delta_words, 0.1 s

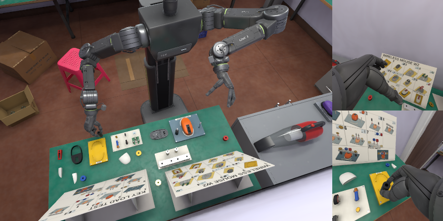R -351 920 392, 34 92 -21, -52 -1 -86, 6, tips 13 27 104, 13 52 105, 6 38 53, -8 35 48, -18 35 43. L 223 657 436, -42 66 -62, -81 5 59, 81, tips 13 10 103, 18 -89 104, 3 -89 105, -11 -90 102, -24 -88 86. Base. Camera 1028, 0 87 50, 100 0 0

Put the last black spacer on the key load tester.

R right 64 up 7 away 9 ccw 8 tipright 1 close 6t502517494i503483494m500500500r500500500l500500500 L right 0
